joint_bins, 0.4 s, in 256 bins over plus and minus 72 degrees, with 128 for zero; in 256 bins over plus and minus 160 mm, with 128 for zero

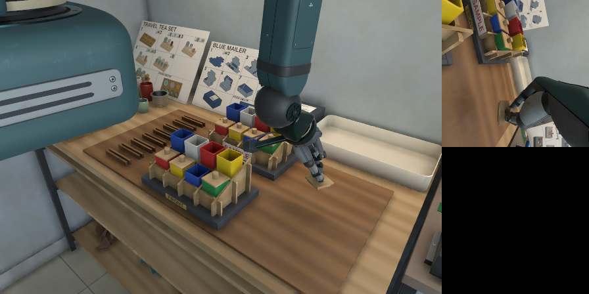R joints 6 69 115 -49 -42, 545 -60 109, 21 -43 -88, 89 45 0, 2, tips 15 34 125, 16 57 126, 6 45 63. Torso joints 834. Base. Camera 19 -326 498, 57 64 -51, 75 -67 0

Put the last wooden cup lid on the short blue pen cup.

116 113 153 119 127 0 128 128 128 128 128 128 128 128 128 128 128 128 128
